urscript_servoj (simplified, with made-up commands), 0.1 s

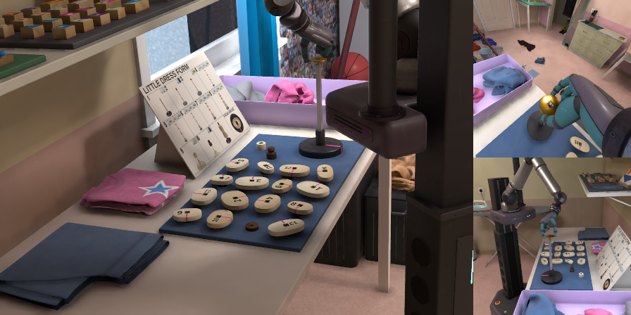R joints -24 40 -18 95 141 -55 -26, 578 -52 297, 38 -14 -91, -35 -94 0, 32, tips 15 14 124, 15 76 125, 6 45 62, -10 43 56, -22 42 51. Torso joints 797. Base. Camera -1131 863 783, 87 -33 -37, -38 -92 -7
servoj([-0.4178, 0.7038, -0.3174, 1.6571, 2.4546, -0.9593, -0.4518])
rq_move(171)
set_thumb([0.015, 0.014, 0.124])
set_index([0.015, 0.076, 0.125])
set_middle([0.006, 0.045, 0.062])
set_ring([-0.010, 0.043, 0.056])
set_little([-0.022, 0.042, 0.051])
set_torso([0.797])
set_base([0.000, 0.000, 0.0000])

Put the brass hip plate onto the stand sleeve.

servoj([-0.4165, 0.7648, -0.3158, 1.6616, 2.4437, -0.9110, -0.4020])
rq_move(211)
set_thumb([0.015, 0.023, 0.123])
set_index([0.015, 0.066, 0.124])
set_middle([0.006, 0.044, 0.063])
set_ring([-0.011, 0.043, 0.055])
set_little([-0.021, 0.041, 0.052])
